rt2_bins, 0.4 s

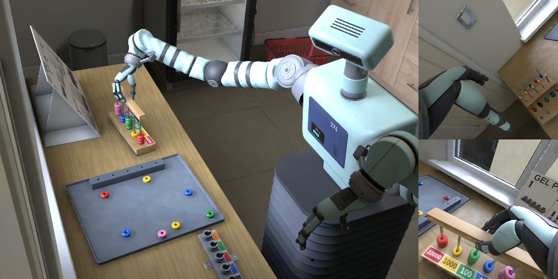R 532 -557 161, -5 43 -90, 99 12 0, 18, tips 12 22 105, 18 52 106, 3 52 105. L 404 389 426, 0 0 -100, -100 0 0, 81, tips 13 10 103, 18 -89 104, 3 -90 105. Base. Camera 889 870 1137, -34 -71 -62, -92 39 6

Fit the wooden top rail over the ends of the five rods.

0 128 128 124 128 128 128 246 128 124 129 128 131 129 128 130 129 128 128 128 128 128 128 0 128 128 128 128 128 128 128 128 128 128 128 128
